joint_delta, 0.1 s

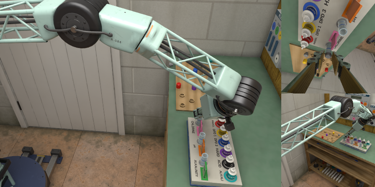R joints 5 77 42 35 79 57, 1048 97 96, -16 59 -79, -97 -26 0, 29. Torso joints 221. Camera 887 -667 821, -9 76 -64, 99 11 0

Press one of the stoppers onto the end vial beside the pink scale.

R500500501500499499507
